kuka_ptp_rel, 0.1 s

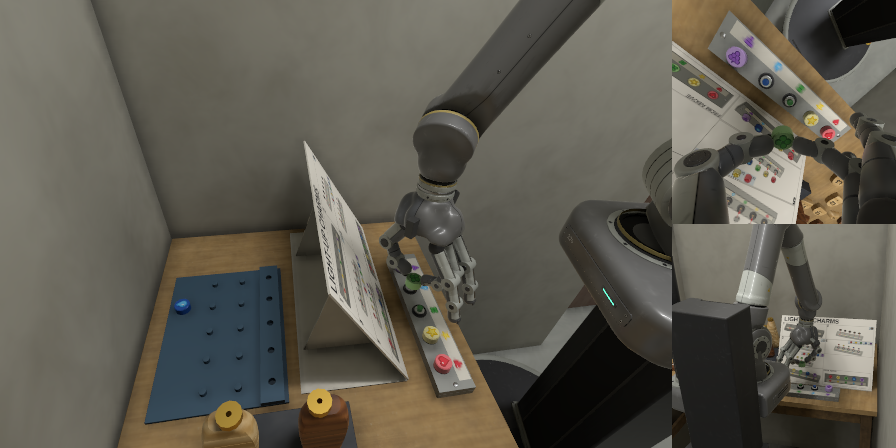R joints 17 16 10 137 2 33 -166, 417 -11 948, 1 13 -99, -78 63 8, 22, tips 0 -25 158, 30 94 176, 0 21 160, -30 95 176. Torso joints 807. Base. Camera 559 452 1451, 2 -77 -64, -100 -6 4

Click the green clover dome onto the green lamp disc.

PTP_REL {A1 2.51, A2 1.39, A3 2.53, A4 1.12, A5 -1.88, A6 -2.70, A7 2.04}
GRIP(7.5)
